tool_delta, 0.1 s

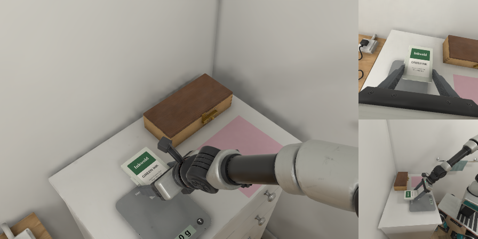R -59 787 478, -42 80 42, 71 0 71, 92. Camera 874, 0 76 66, 100 0 0

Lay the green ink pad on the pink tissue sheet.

R459560471499500501478
